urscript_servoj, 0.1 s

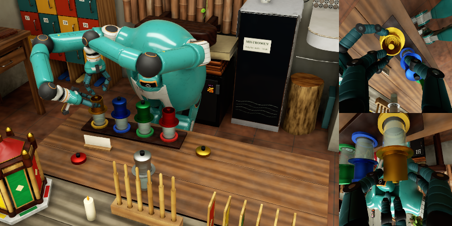R joints 112 63 -93 91 148 -96 153, 379 -146 898, -78 26 -57, -31 -95 -1, 52, tips 0 -35 146, 12 34 147, -12 34 147. L joints 127 22 -67 96 -78 96 -111, 359 -122 961, 0 0 -100, -82 57 0, 36, tips 0 27 145, 12 -26 146, -12 -26 147. Torso joints 386. Base. Camera 1423 823 1723, -74 -41 -54, -47 88 -2
servoj([1.9496, 1.0969, -1.6196, 1.5836, 2.5762, -1.6764, 2.6754]) # right
rq_move(150) # right
set_thumb([0.000, -0.035, 0.146]) # right
set_index([0.012, 0.034, 0.147]) # right
set_middle([-0.012, 0.034, 0.147]) # right
servoj([2.2147, 0.3875, -1.1775, 1.6802, -1.3685, 1.6773, -1.9447]) # left
rq_move(182) # left
set_thumb([0.000, 0.027, 0.145]) # left
set_index([0.012, -0.026, 0.146]) # left
set_middle([-0.012, -0.026, 0.147]) # left
set_torso([0.386])
set_base([0.000, 0.000, 0.0000])

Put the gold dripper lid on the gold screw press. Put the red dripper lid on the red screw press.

servoj([1.9998, 1.0786, -1.6082, 1.5423, 2.5174, -1.7211, 2.6569]) # right
rq_move(160) # right
set_thumb([0.000, -0.030, 0.145]) # right
set_index([0.012, 0.030, 0.146]) # right
set_middle([-0.012, 0.030, 0.146]) # right
servoj([2.1996, 0.5186, -1.1345, 1.8073, -1.3219, 1.7098, -1.9099]) # left
rq_move(178) # left
set_thumb([0.000, 0.028, 0.145]) # left
set_index([0.012, -0.027, 0.146]) # left
set_middle([-0.012, -0.027, 0.147]) # left
set_base([0.000, 0.000, -0.0002])
